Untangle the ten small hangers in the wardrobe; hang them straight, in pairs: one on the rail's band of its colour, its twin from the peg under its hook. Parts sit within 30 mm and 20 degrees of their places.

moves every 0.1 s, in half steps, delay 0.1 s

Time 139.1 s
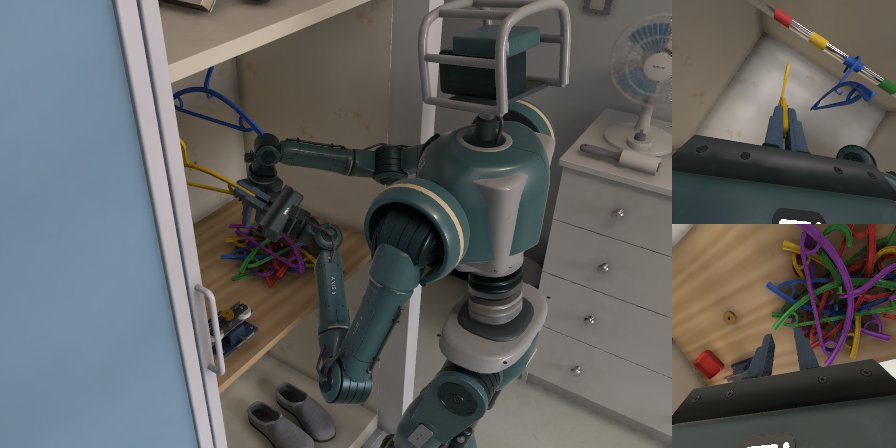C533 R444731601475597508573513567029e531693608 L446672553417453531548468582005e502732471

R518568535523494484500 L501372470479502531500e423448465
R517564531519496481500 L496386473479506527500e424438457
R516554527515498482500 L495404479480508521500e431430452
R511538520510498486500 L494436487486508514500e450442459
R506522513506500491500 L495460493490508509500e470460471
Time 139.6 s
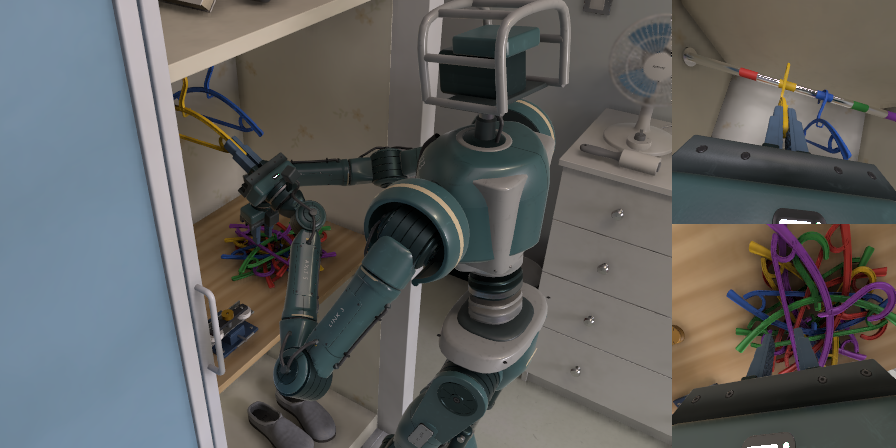C533 R449748609489596525570490571029e530694605 L446643547432442544556496583005e483718461

R503510509 L496482497e486480484
R501504504500500498500 L498490498e495490493
Le500498498
hold
hold
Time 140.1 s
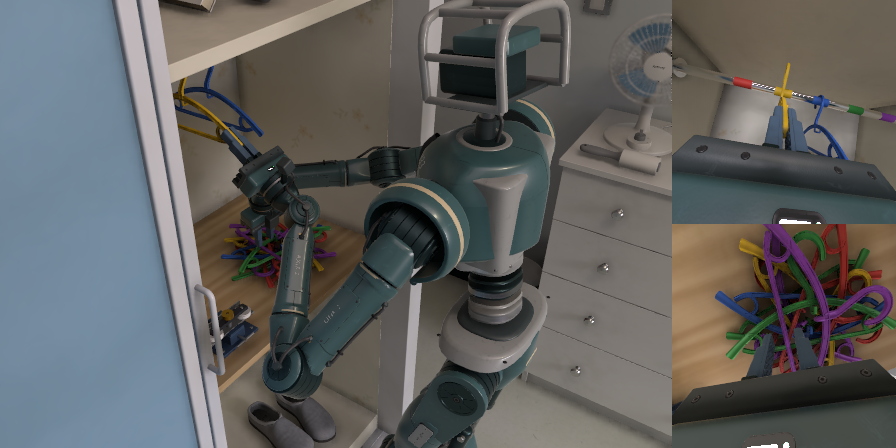C533 R449750611492596526569486571029e529692603 L446639546434441547559500581005e479712457

hold
R500506500 L495496507
R502512500 L489490516498498502500
R502520502 L475488528
R503528505 L464494535
R504532503 L460514534
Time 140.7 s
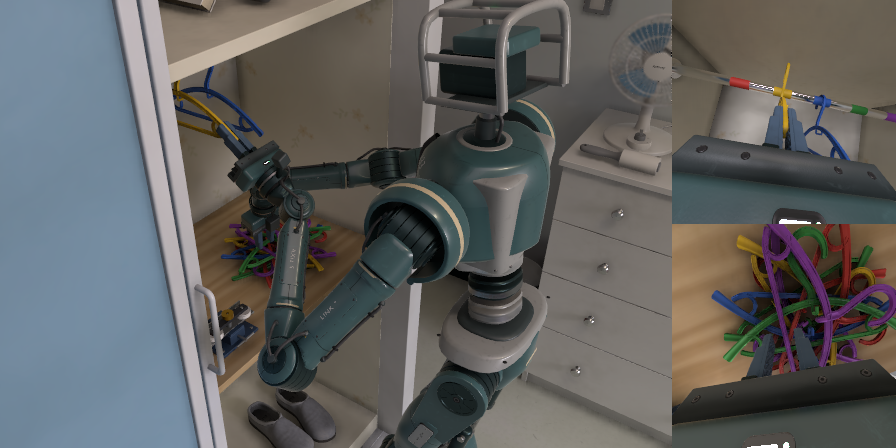C533 R449752611492596526570486571029e529693602 L442638550434441547558501582005e477712461

R504530503500498500500 L467532527
R502522502 L479544515
R502518502 L491546507
R502512500 L496536501500498500500
R500508500 L498522500
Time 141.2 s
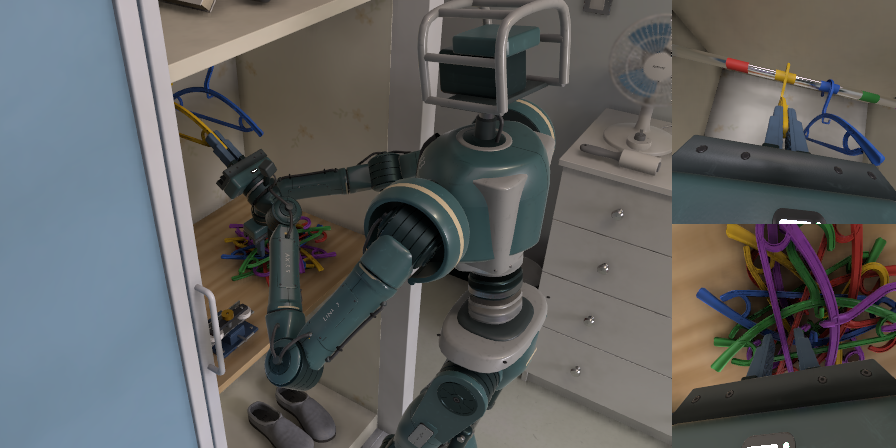C533 R450759612492596526569486571029e529694601 L436646555434441547558501582005e479716465

R500504500 L500510500
hold
hold
R500500500500500500472 L500500500500500500519
hold
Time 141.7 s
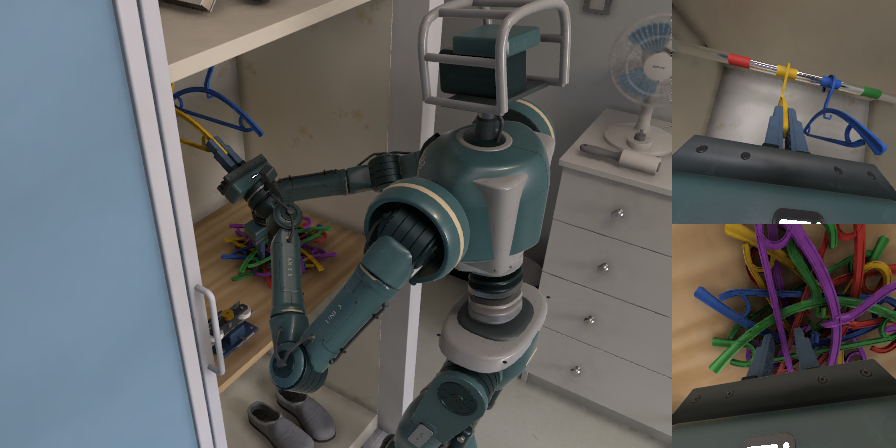C533 R450760612492596526569486571029e529695600 L436648555434441547557501582005e481718465

R500500500
hold
hold
hold
L500500500500500500512
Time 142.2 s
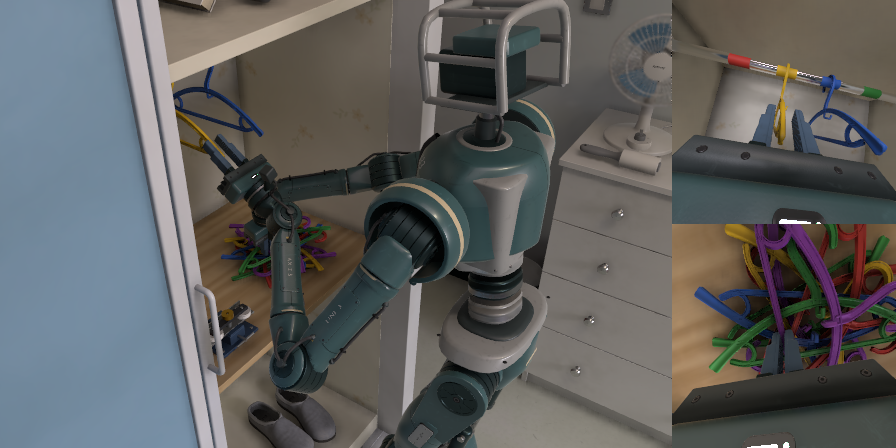C533 R450760612492596526569486571005e529695600 L436648555434441547557501582024e481718465

R500492500 L507506495
R500480500 L516514488
R500464500 L530526479
R500454500 L539532472
R500460502 L534530475
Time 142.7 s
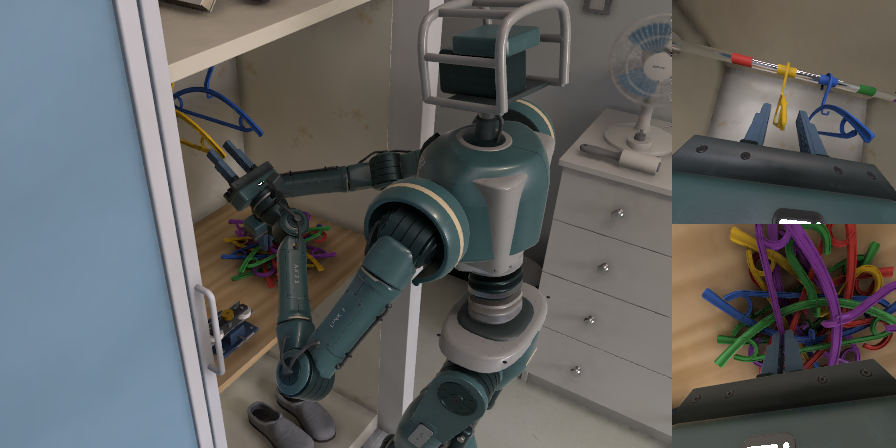C533 R450755612492596526569486571005e529695602 L440652552434442547557501582036e484719462

R500472500 L523520484
R500486500 L511510492
hold
hold
hold
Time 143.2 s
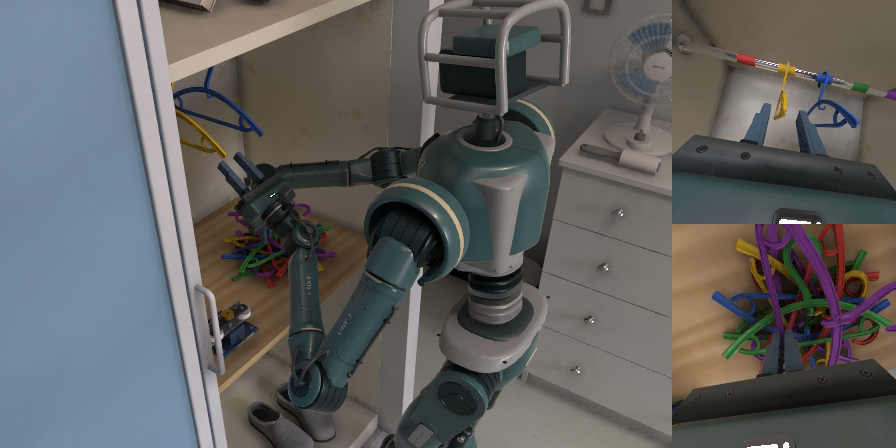C533 R450749612492596526569486571005e530694605 L445656549434441547557501582036e490720456

hold
hold
hold
hold
hold
R496498497498492498500 L500508500503502496500
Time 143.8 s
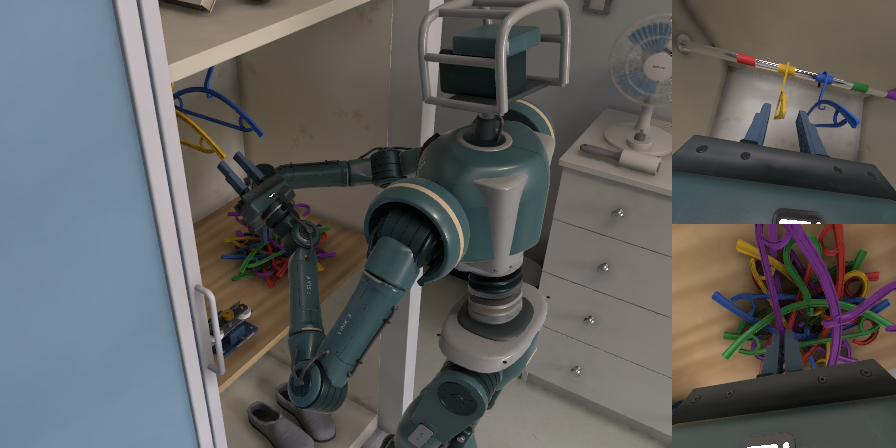C533 R450750612492596526569486571005e530694605 L445656549434441547557501582036e490720456

R493494493494478497500 L502516502505504493500
R488486486490458498500 L504532503510506486500
R487480480486440498500 L506546503517508481500
R484472473486422498500 L510562504522510475500
R481468468488410500500 L512570504523512471500
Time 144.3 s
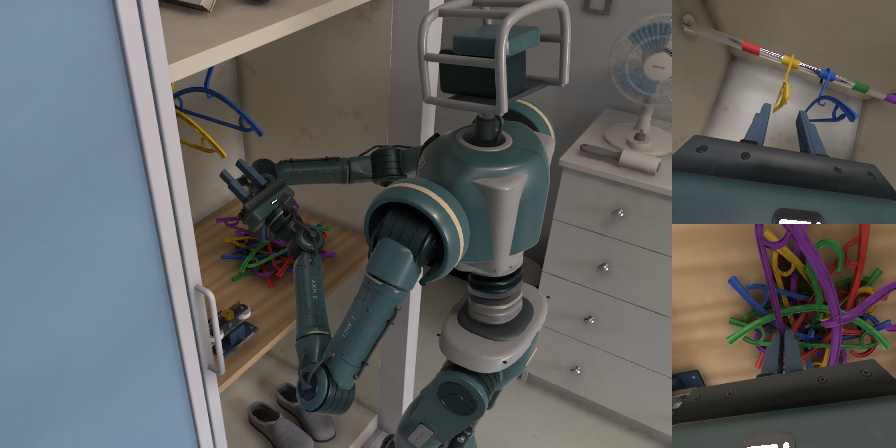C533 R448747609489598518547489588005e530693606 L445662549430444546560489579036e495724457

R483464467489404502500 L514572502526512468500
R485464467491404505500 L516572501526514466500
R487462465493402507500e496478513 L520572499526514466500
R489462466494402509500 L521572497524514465500
R493458466496402512500 L523570496524514463500e543506485
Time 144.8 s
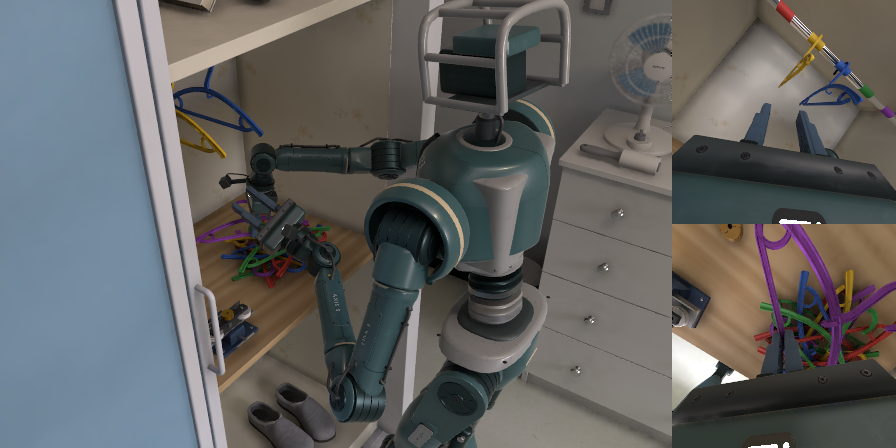C533 R444739600482598496466497594005e529689609 L449680550421456543561456566036e509730458

R496458465496404513500 L527568494524514463500e542500481
R496458463495404517500 L530566493525514461500
R498458463493404519500 L532564491525514461500
R500458464492406523500 L532560489523514459500
R502458466490408525500 L535556487521514459500
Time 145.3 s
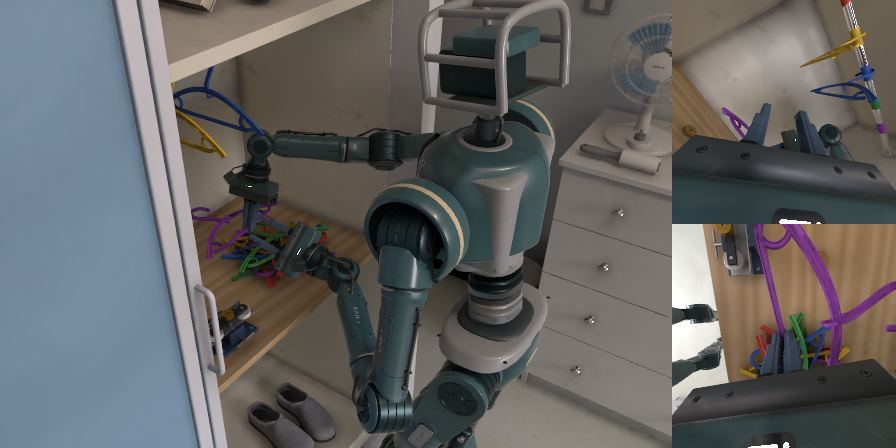C533 R443728591482596476407491535005e528684610 L456698548415475546547424545036e521731452

R503462468488418526500 L533550487518512462500
R505468472488430524500 L528542488515510468500
R503478480491452519500 L520528491510508477500
R502486488494472513500 L513516494506504487500
R501494494497486508500 L507508497503502492500
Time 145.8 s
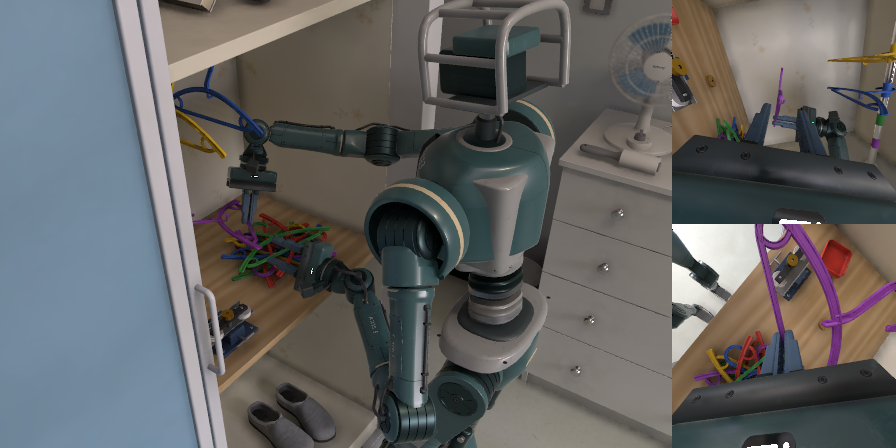C533 R444719584487589457408473472005e526680608 L464710545415494553525408529036e529727445

R500498498
R500498500500498500500
hold
hold
hold
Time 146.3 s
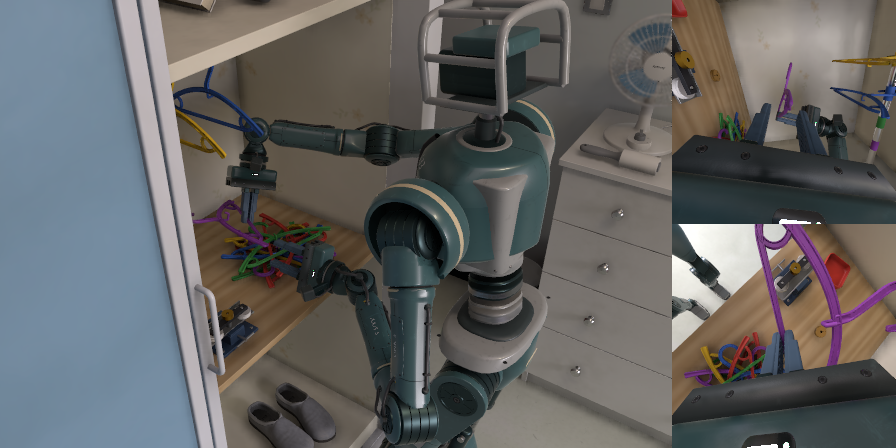C533 R444718583487588455411470466005e526680609 L464711545416496554522406527036e529727444

L493496505500502500500
L482492509498504500500
L466490519498504500500
L455490527498504500500
L453492529
L459494526500502500500
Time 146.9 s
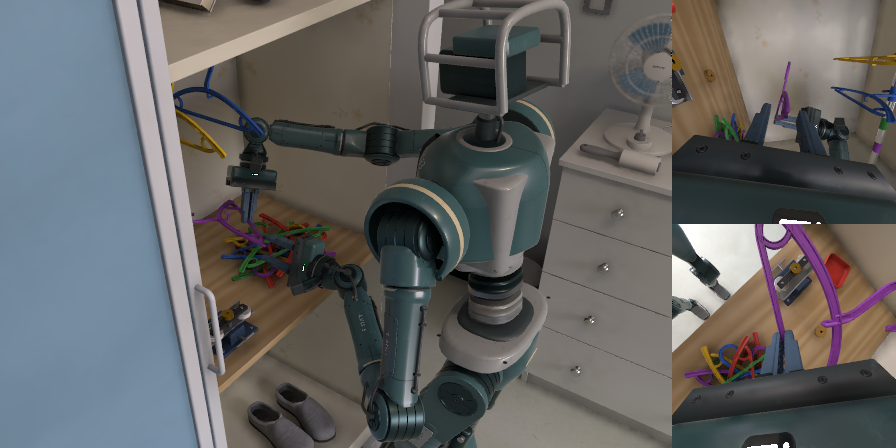C533 R444718583487588455411470466005e526680609 L458709548417496556523407528036e522728447

R500500500 L470498519
L482500513500500500464
hold
hold
hold
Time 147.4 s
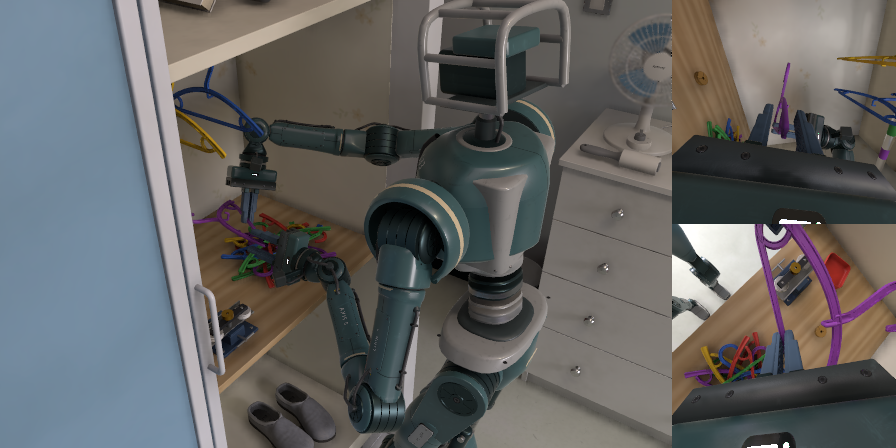C533 R444718583487588455411470466005e526680608 L451708553417496556523407528026e516730452

hold
L500500500
hold
hold
R500500500498500500516
hold
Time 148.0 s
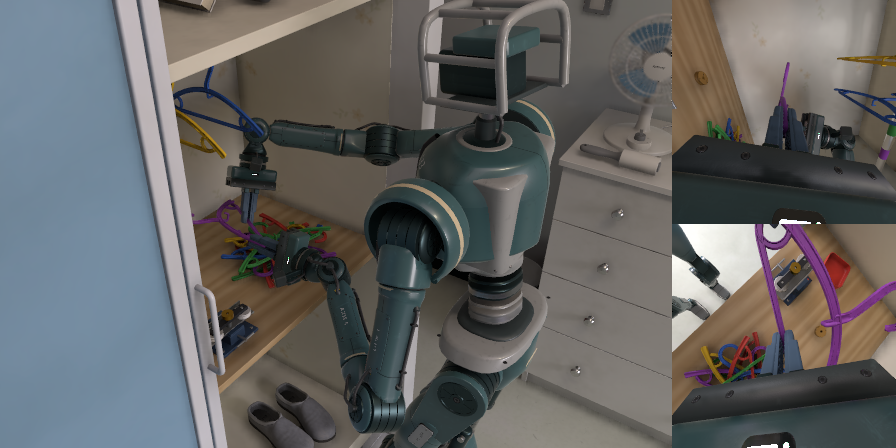C533 R444718583487589455411470466005e526680608 L451708553417496556523407528005e516730452

hold
hold
R500498500500500500508
R502494502
R503486505
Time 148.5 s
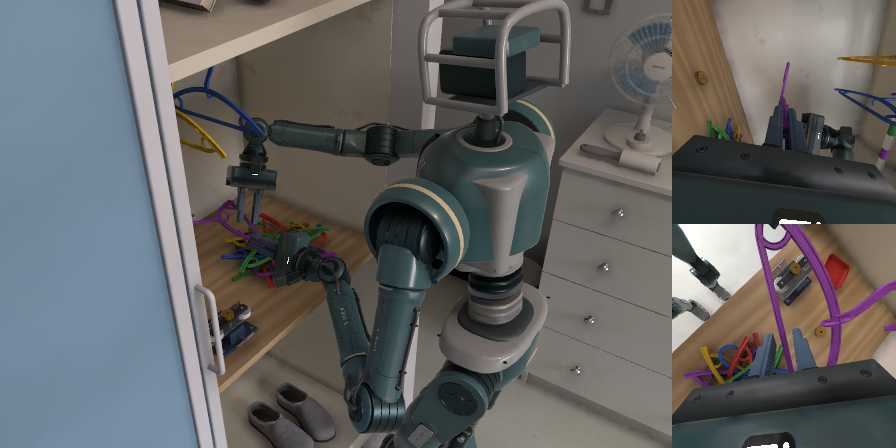C533 R444718583487588455411470466029e526680608 L451708553417497556523407528005e516730452

R504474511
R508462513496498499500
R512456504476496500500
R514456488453492500500
R516462474435492499500
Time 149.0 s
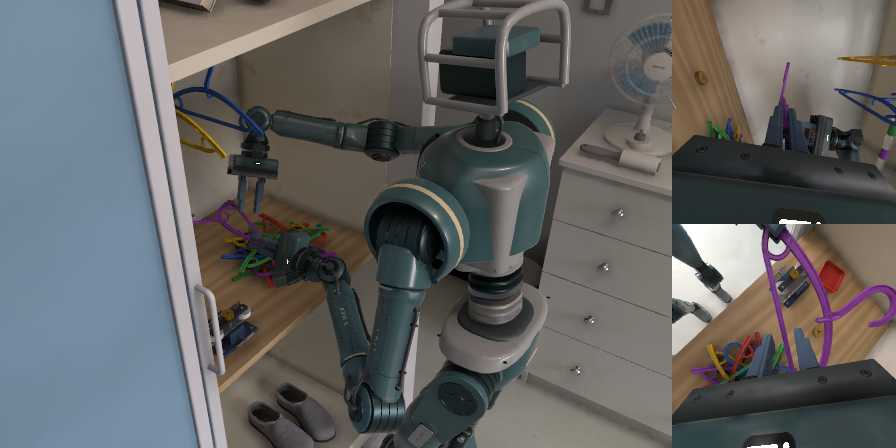C533 R446711584488585449411468467029e527678611 L451708553417496556523407528005e516730452

R518468462427494500500
R521474457423498497500 L500498498
R523476457422502495500
R527478458422506493500e532586489
R531480457423510487500e548606482
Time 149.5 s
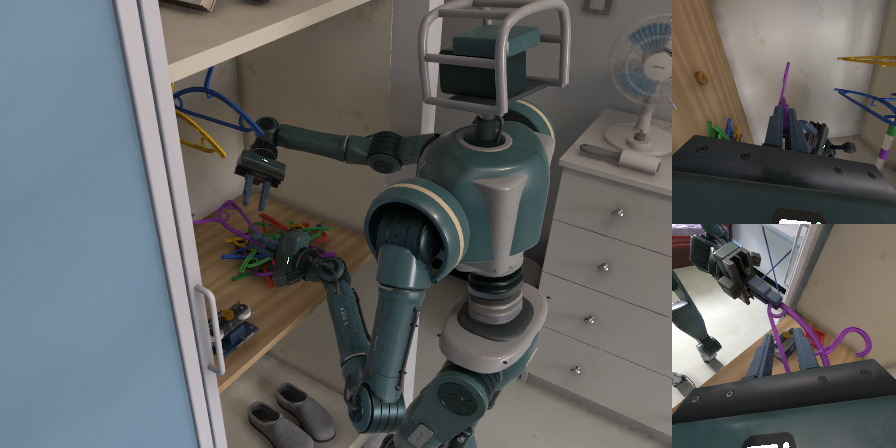C533 R451703575491538408412454490029e529688610 L452708552417497556523407528005e516730452

R538486456427518478500
R544496457432524469500 L500500498
R546510467450532457500 L500498498
R542524479468536446500
R533538495485542441500
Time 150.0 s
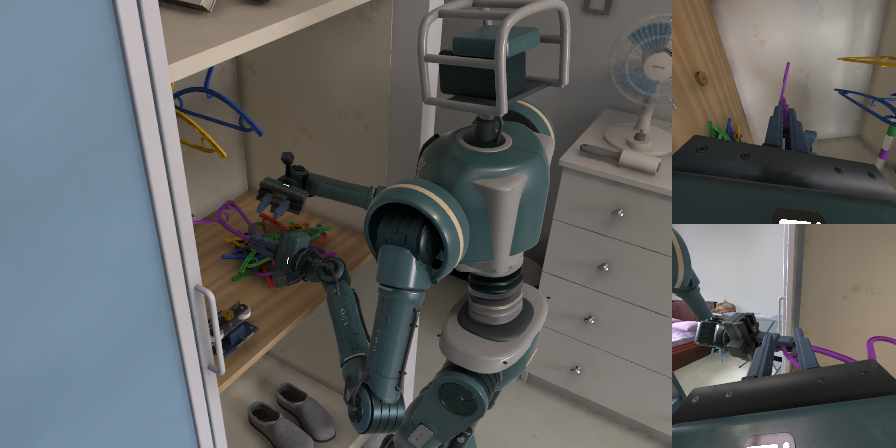C533 R460700564473483405407480530029e549720601 L451708552417497556523407528005e516730452

R524550514498548439500 L500500498
R513556535507552442500
R502560549511556445500
R493562566512560449500e559512514 L503494507500500502500
R487566581514562454500e539510496 L508488515497502506500
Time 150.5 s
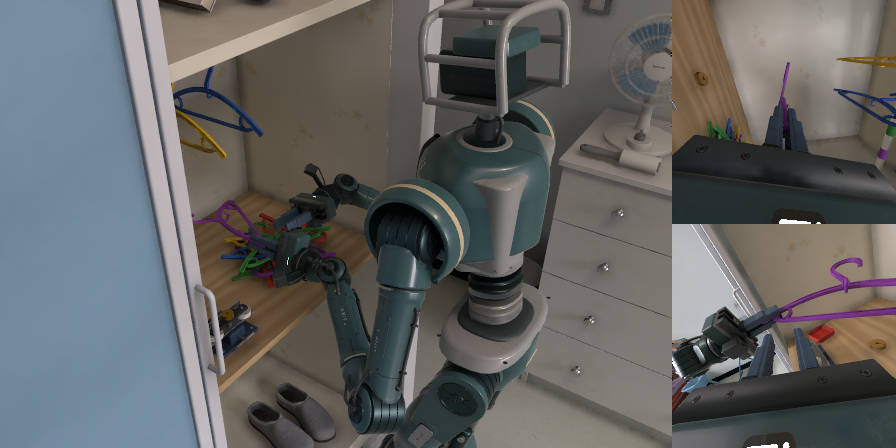C533 R465713569430505429432524569029e576734600 L452708552417496556523407528005e516729451

R478570598517564458500e515508482 L517472533492502513500
R471574613521566461500e492506472 L526458551487502520500
R466576622522562465500e472500471 L539444571482500525500
R463576628522556467500e457494477 L547432585477500531500
R459572625522548467500 L552424590474500534500
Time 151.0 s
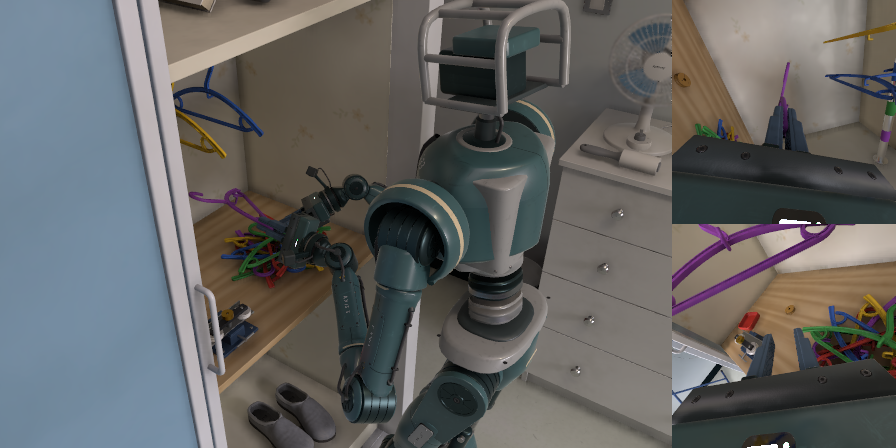C533 R460730595411541479490526596029e578735596 L457700562418491557535413536005e512733462

R457568625523540469500 L554422588472500536500
R459560613521530471500 L557420584473498538500
R463550599516524474500 L560416581475496542500
R472536572511516480500 L562414577478494545500
R482524546509510485500 L563412573480492547500
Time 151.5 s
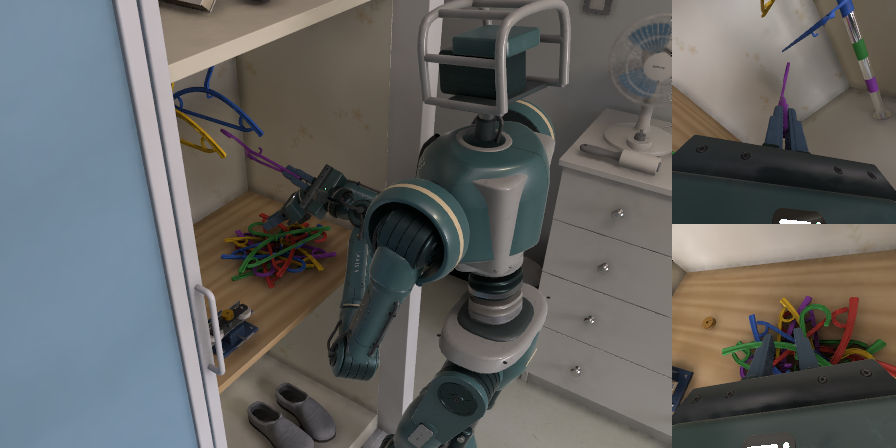C533 R449746625424562517526506596029e563729599 L471680584422478558558440555005e506735492

R490514525 L563410571482488550500
R494506511503502496500 L563410571484486550500
L563410571486484550500
R500500500 L559410571486482546500e488446595
L550418567488480538500
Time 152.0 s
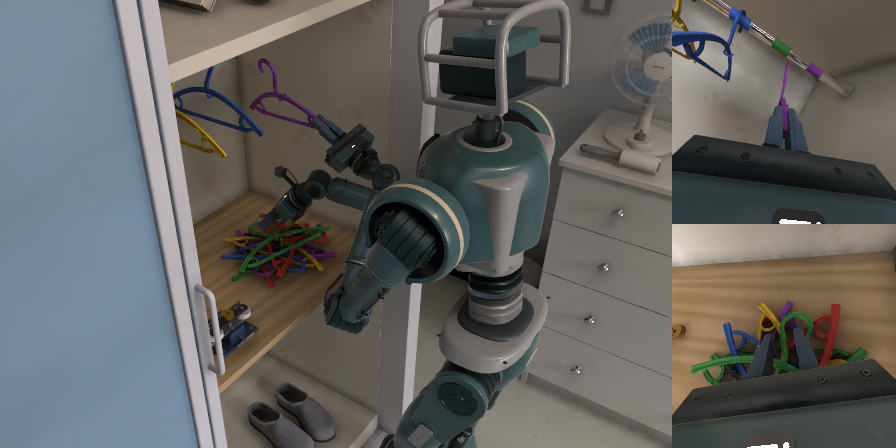C533 R446749632429567523531500595029e558726601 L487657603430454554568478570005e504727518

L539430559491480529500
L527450545493486519500e503456555
L516468527494492511500e494466536
L506484513497496506500e487476518
L501494506e484484510
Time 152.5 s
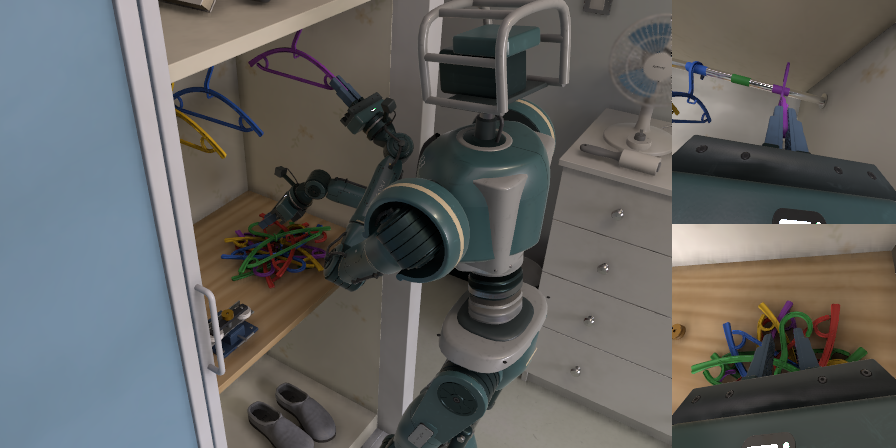C533 R447750632429567523531500595029e558726601 L497641616434442548560499580005e504715536

L500498502500500500500e489490504
Le496496501
L500500500
hold
hold
R498502500 L496498501500498500500
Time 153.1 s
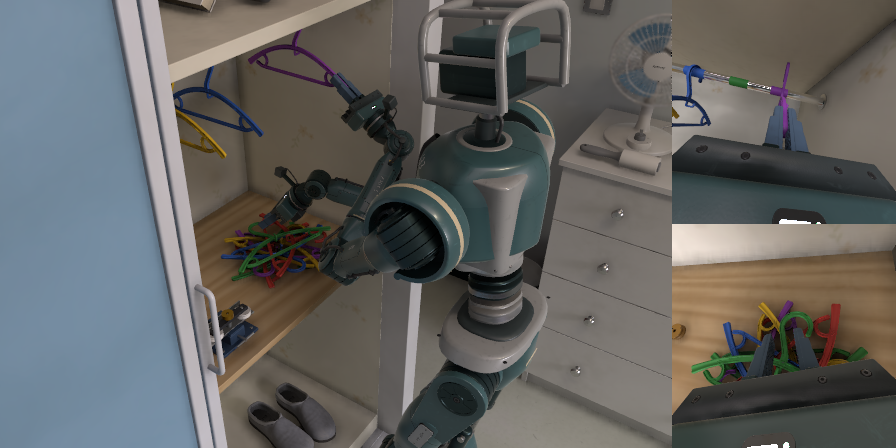C533 R447750632429567523531500595029e558726601 L497640617434442548559500581005e501712537

R498506498 L487496504500498502500
R496510497 L476492510500498502500
R494518497502500500500 L463492516499498504500
R492520497 L456498523
R493524495502502502500 L455506527
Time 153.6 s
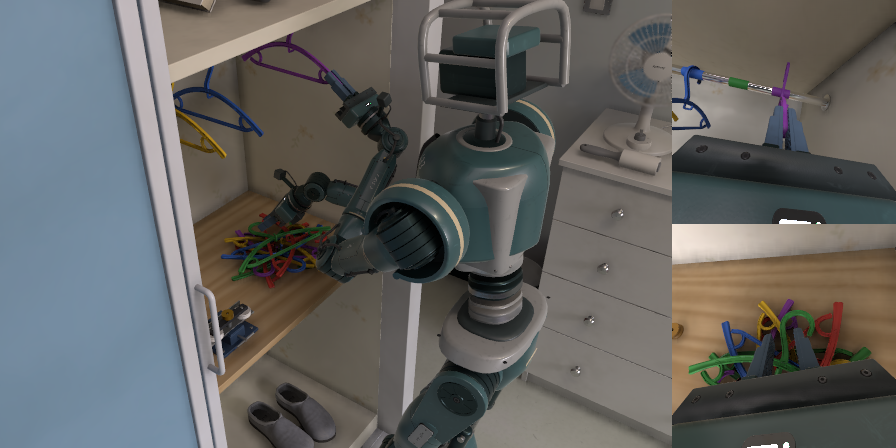C533 R446752631429566523531500595029e557726600 L492639619434441547558501582005e499711537

R494522497 L464520524
R498520498 L475536518
R500514500 L486544512
R500514500 L493540505
R500510500 L498530502
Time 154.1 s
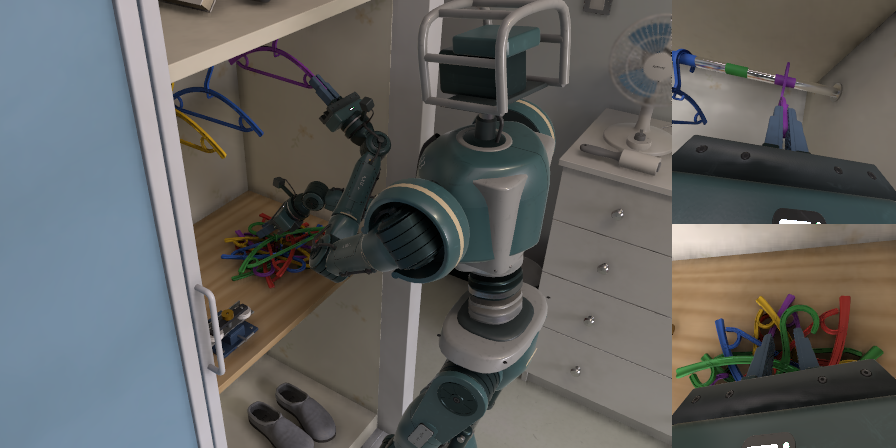C533 R445757631429566524532499595029e557726599 L484645624435441547558501582005e497710536

R500506500 L498518500
L500510500
hold
hold
R500500500500500500472 L500500500500500500519
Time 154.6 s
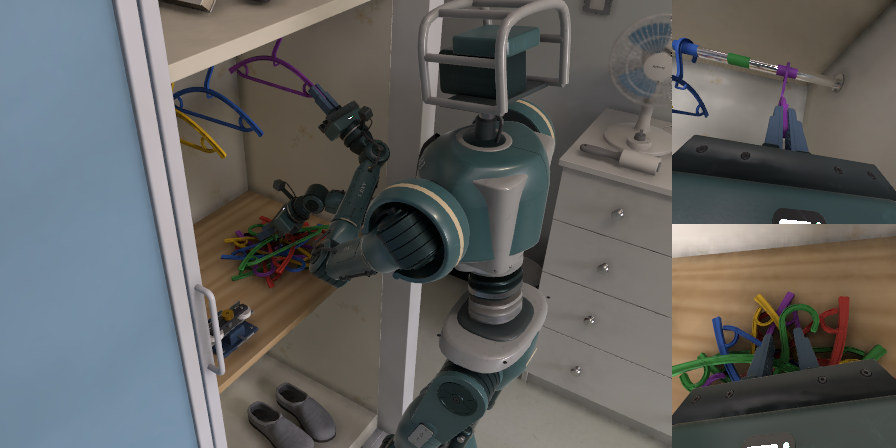C533 R445758631428566524532499595029e557726599 L484650625435441547558501582005e497712534

hold
hold
hold
hold
hold
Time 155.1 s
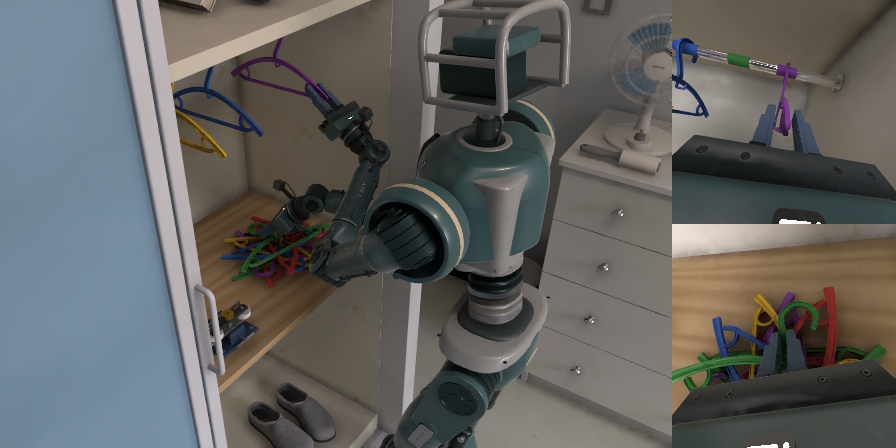C533 R445758631428565524532499595009e557726599 L484650625435441547558501582024e497712534

L500500500500500500512
R500494500 L505504497
R500486500 L512510490
R500470500 L525522482
R498456500 L537532474
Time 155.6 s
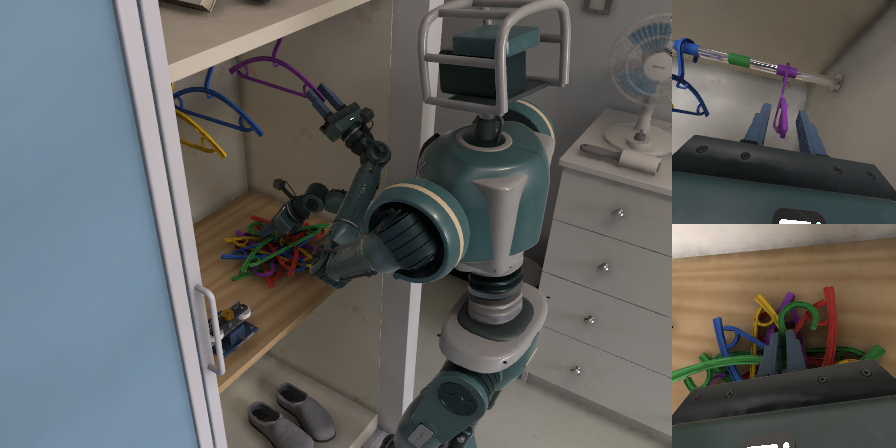C533 R445757631429566524532499595009e557726599 L485651624435441547558502582036e497713534

R498456500 L536532476
R500468500 L526524480
R500482500 L514514488
hold
hold
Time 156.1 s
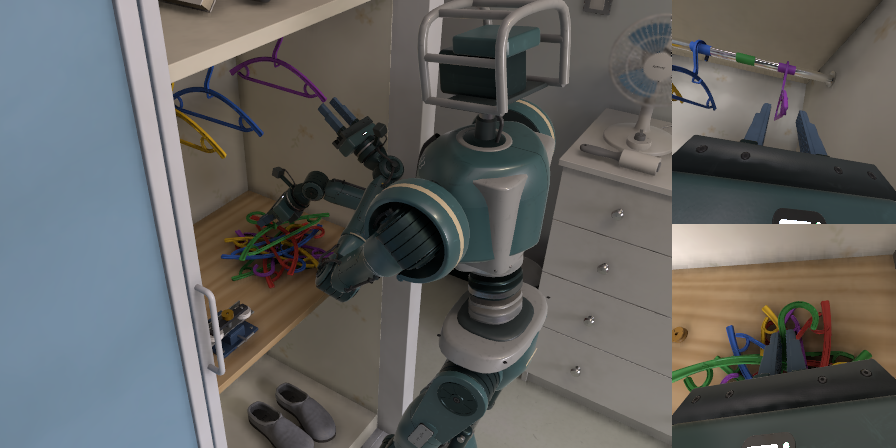C533 R445749631429566524532499595009e556725600 L492657618435441547558501582036e500718530

hold
R496496487498494500500 L493504495499502494500
R488490472496490499500 L484510487499504484500
R477478445494480501500 L470524473497506469500e504520476
R466470421493472507500 L457536456499510457500
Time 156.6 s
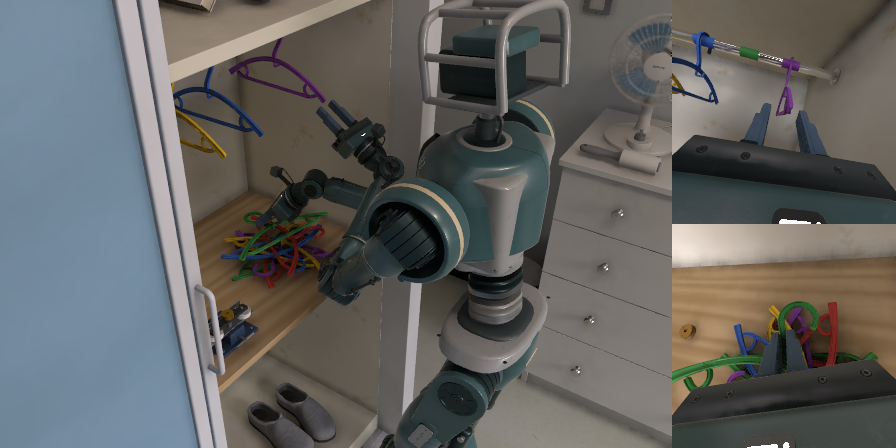C533 R443747627428566520527501596009e556725600 L490659617431447549559498580036e500719528

R451460403493466515500 L443552438505512446500
R441456393496464524500 L436564421510512441500
R436452394501466533500 L438572411516510442500
R437450400504468539500 L443574405521508445500
R440452411505470541500 L451576403527504450500
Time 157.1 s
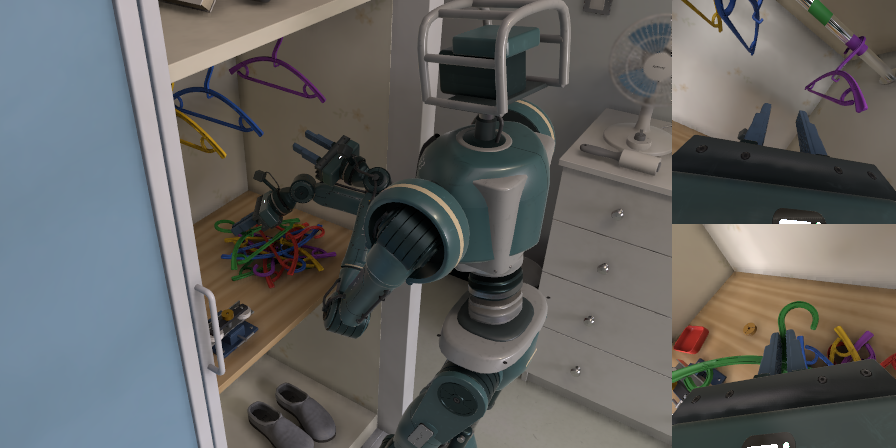C533 R429736602414551495497505600009e551722597 L475674598419480555558463572036e503729513

R444452420508472540500 L456576399530502454500
R453452427508472536500 L462576398533500461500
R461452431507472530500 L467574395534498465500
R472452437507466519500 L475574393536496467500
R483450441507460509500 L479572391535494469500
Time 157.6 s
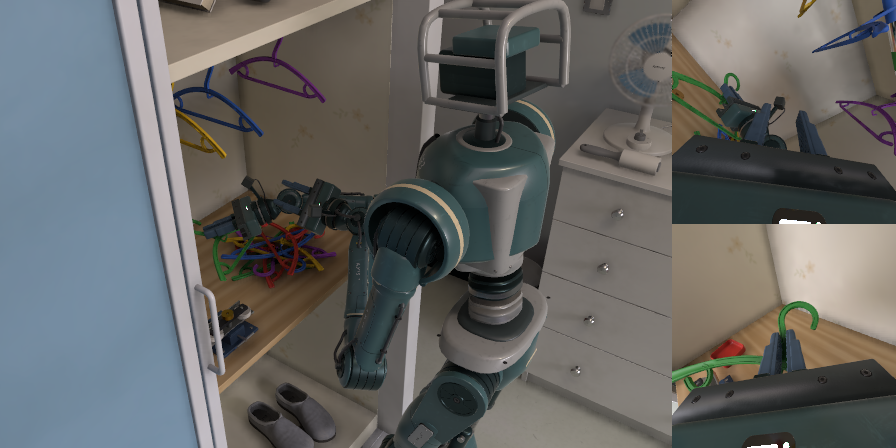C533 R417724581407524473471493595009e544717598 L465693571416495554539426555036e510736483

R499448445505450495500 L487568393537494472500
R515448446501440482500 L494560400534494475500
R526452454498440477500 L500548417530494481500
R528462466496450477500 L502534439520496487500
R524476480497466481500 L502520464511496492500
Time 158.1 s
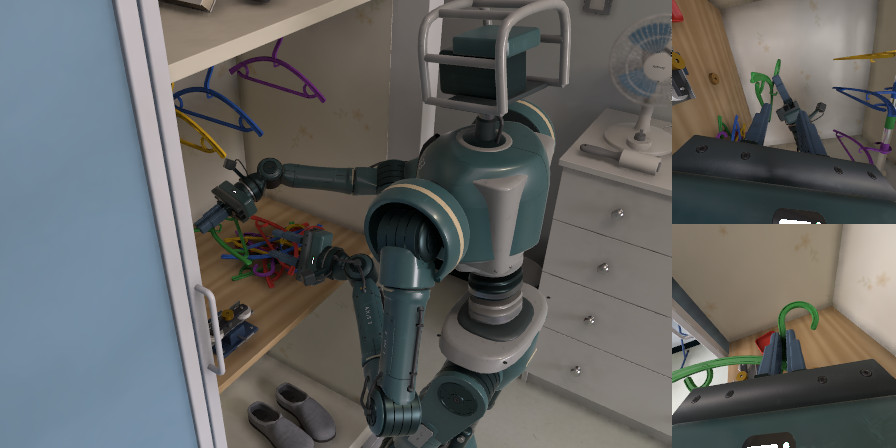C533 R419713568431534435431497572009e533701603 L463708547413499550519407531036e523730451

R514484488498478488500 L501510480507498495500
R507494495499488494500 L500504490505498497500
L499502496
R502500500
hold
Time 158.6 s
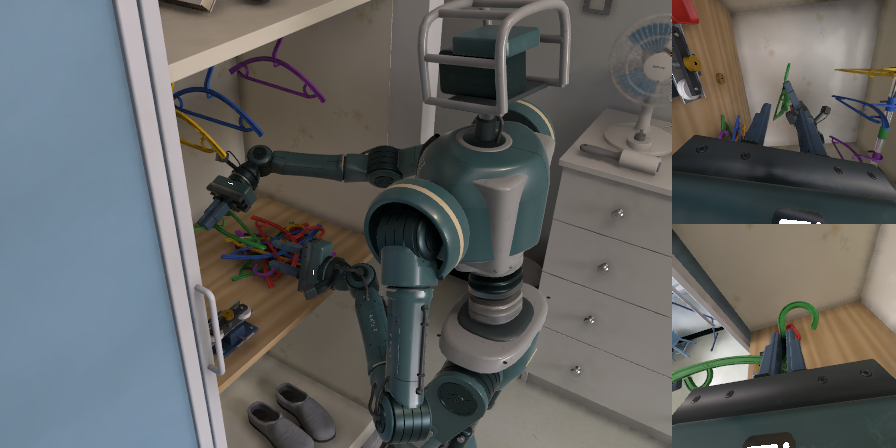C533 R422710566444538426421504561009e527691602 L463710543413500549515405527036e527727445

hold
hold
L493498503498502500500
L483496507496504501500
L467494517496504501500e456502511
L453494525496504501500
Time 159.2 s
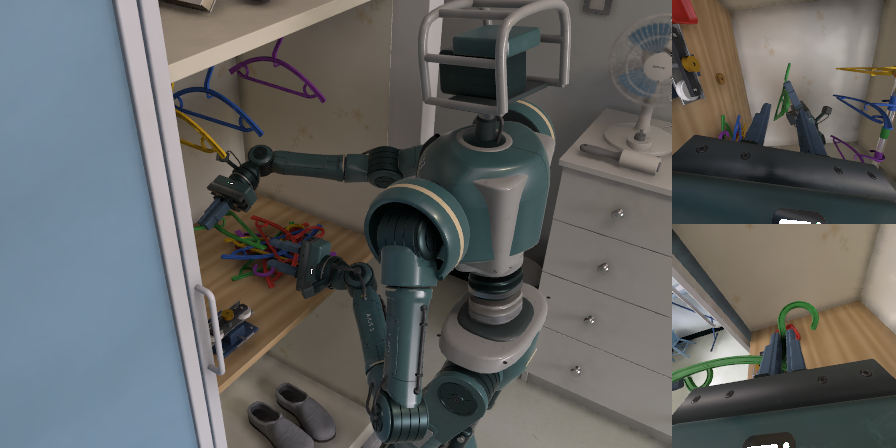C533 R422710566444538426421504562009e528691602 L462709544413500550516405528036e524727445

L451496526
L460498524
L473500518
L484502512500500498464
L493500505
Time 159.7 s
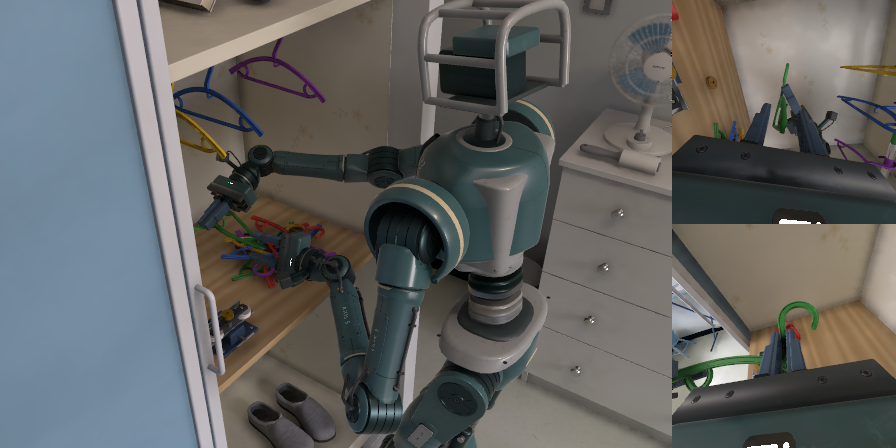C533 R422710566444538426421504562009e528691602 L452709550414501551517406530036e514729451

L498500500500500500500
hold
hold
hold
hold
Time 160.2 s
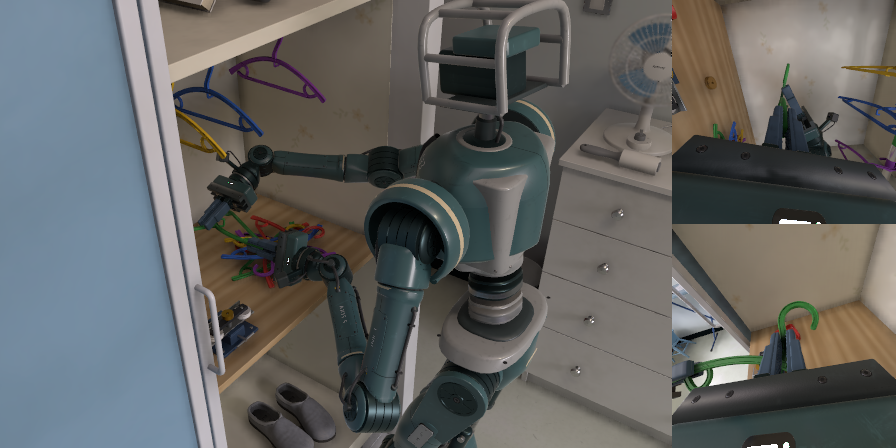C533 R422710566444538426421504562009e528691602 L451709550414501551517406530006e513729452

hold
R500500500500500500512
hold
hold
hold
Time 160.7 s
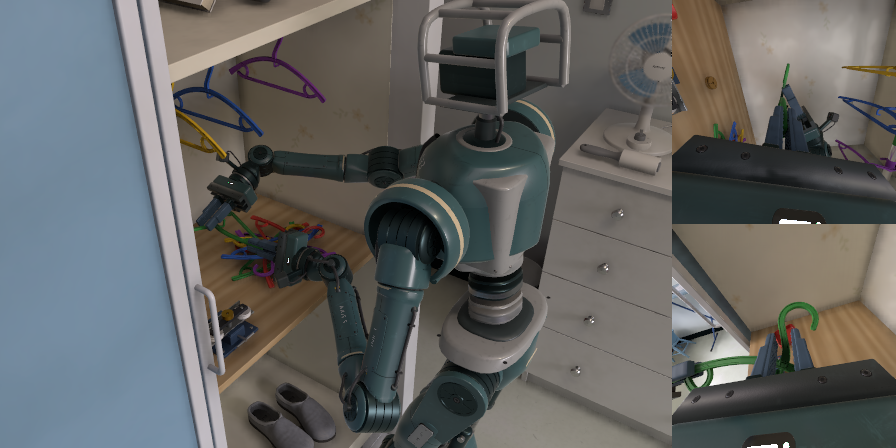C533 R422710566444538426421504562021e528691602 L451709550414501551517406530005e513729452

R500500500500500500508
R502496502
R507490507
R511480518
R516472523 L496500497498498502500
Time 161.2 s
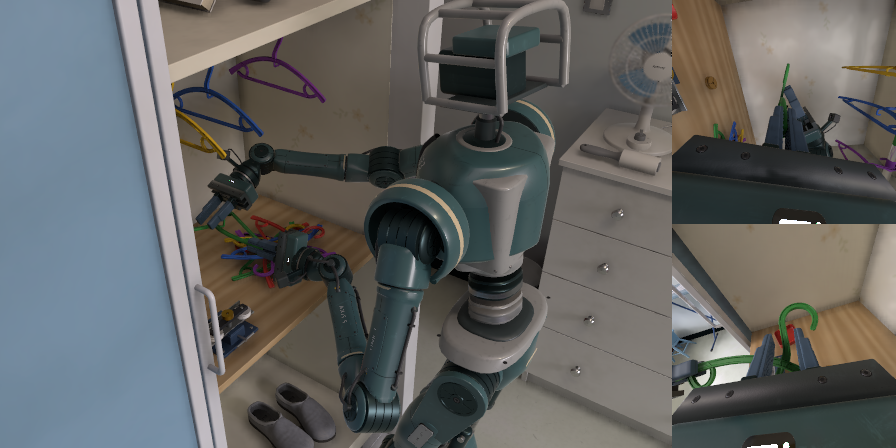C533 R423708567444538426421504562029e528692603 L451709550414501551517406530005e513729452

R517478517494502499500 L485504479487492508500
R519498505484506497500 L470508461473486516500
R520528487476512496500 L458512446457480525500
R523554471468514495500 L452510445446478532500
R533582461465518492500e559592475 L461498465439484539500
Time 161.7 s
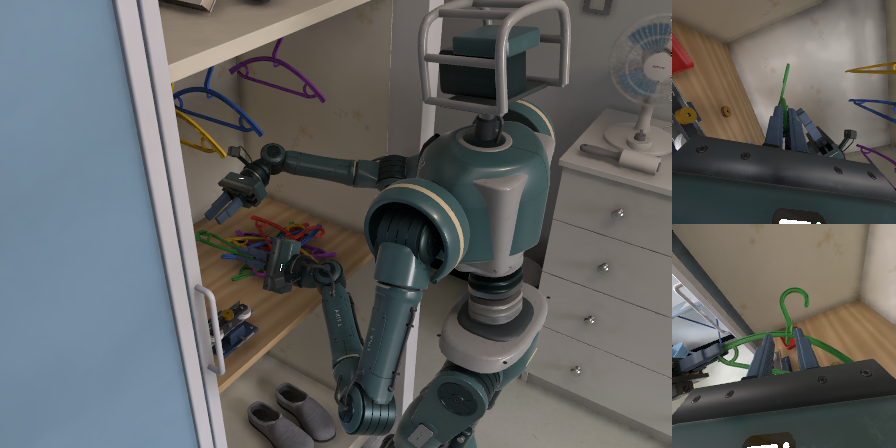C533 R428709568440530426425513565029e534700607 L444711542409499542525418552005e511727448

R548598457463522490500e576600470 L479486492438494544500
R566600466470522487500 L507470534448508546500
R579592478481522483500 L533456570461520542500
R582576493495522481500 L553448594476526537500
R585560504505520483500 L566442604487530532500
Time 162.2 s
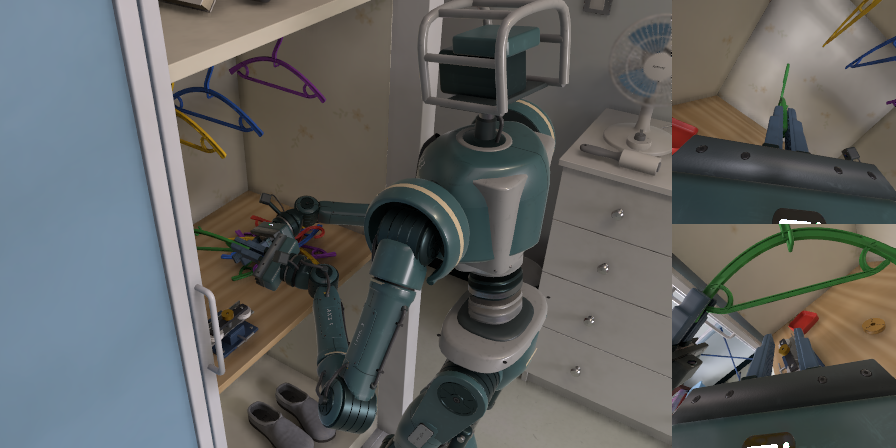C533 R443732560429519432442538572029e555724601 L444704548414483548550463578005e503723448

R590544519515518482500 L572438605493530529500
R594536532526518480500e594524532 L574436601497526528500
R599524549536518480500e593518525 L577430598502518527500
R605516562542518479500e589512523 L576424592504512525500
R607504578550518478500e580500529 L569420576504502523500
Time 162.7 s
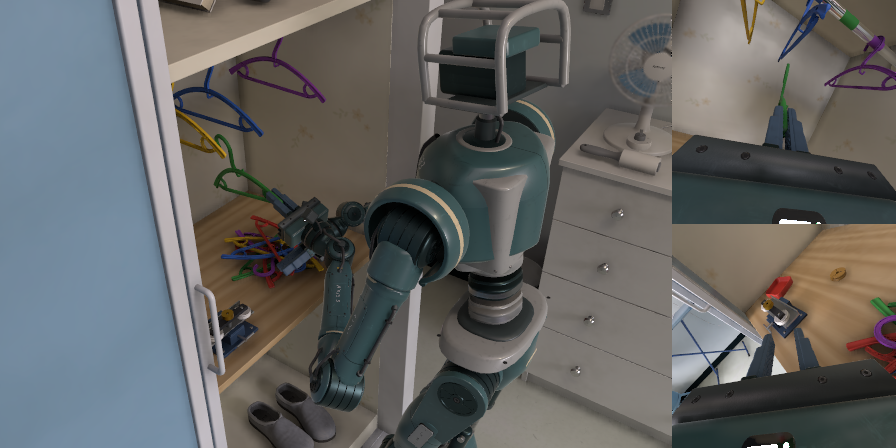C533 R467741567423543452461529588029e580733607 L463688574432465564572482567005e498729465

R605496590556518479500e569490538 L559418558502492523500
R601488602560516480500e559482546 L546414542502482523500
R593482611560514481500 L536408530503476521500
R582478619557514485500 L525398522503474521500
R571476621554514491500 L519388521501474518500e495478607
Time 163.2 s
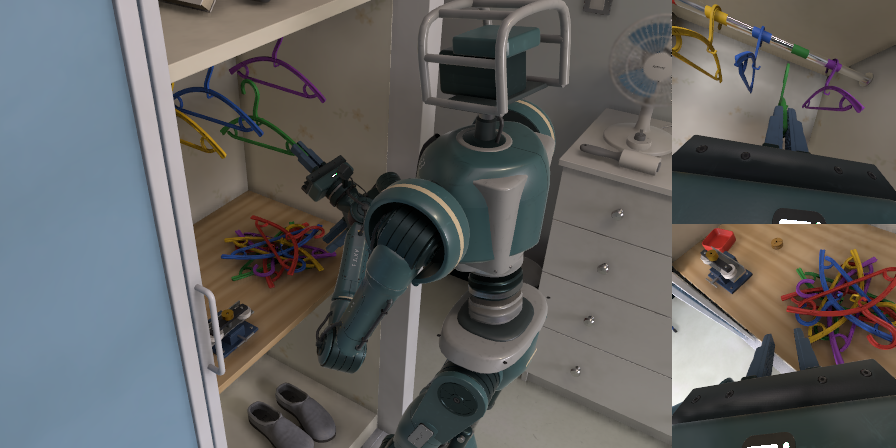C533 R493739592428569492478488597029e599730617 L476665586432450554565494576005e501733492

R551482608545512497500 L513390522501484516500
R530486588532510503500 L510402526502494512500
R513494559520506503500 L506430523501502508500
R505496533512504504500 L505458517501504504500
R502498514 L501480508
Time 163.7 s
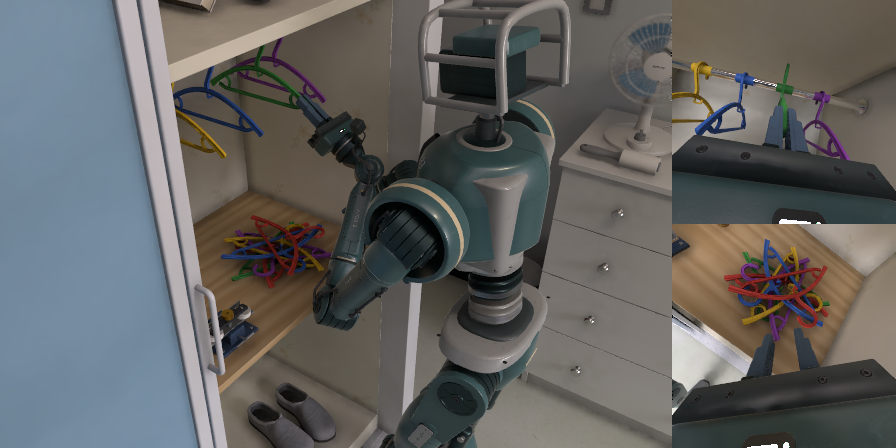C533 R503736614429568519486460591029e610722626 L479642592433442547558500582005e498726515

R501500506
R500500502 L500498500
L502500500500500502500
hold
L500500500
